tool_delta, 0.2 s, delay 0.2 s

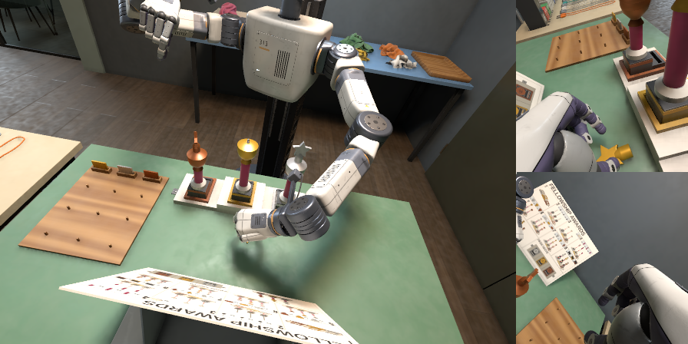R -206 246 640, -21 92 -34, 17 -31 -93, 22, tips 15 21 124, 15 73 126, 6 43 74, -10 40 66, -21 39 59. L 46 580 391, 0 92 39, 100 0 -1, 20, tips 15 -23 124, 16 -72 125, 6 -43 74, -10 -41 66, -21 -39 59. Base. Camera 1417, 8 69 72, 99 -12 0

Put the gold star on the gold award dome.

R500500500500500500501t500499500i500500500m500500500r500500500l500500500 L495501510510498509501t500501500i500499500m500500500r500500500l500500500
